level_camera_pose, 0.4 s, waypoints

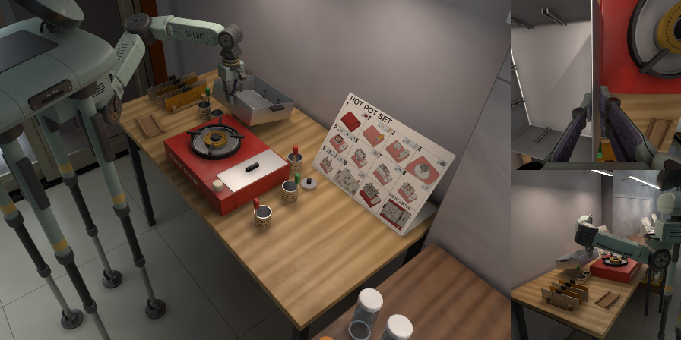R -90 919 1390, -2 100 -2, -79 -3 -61, 10. Base. Camera 1080, 0 68 73, 100 0 0
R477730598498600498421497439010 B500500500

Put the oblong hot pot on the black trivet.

R465716575501600500420501440000
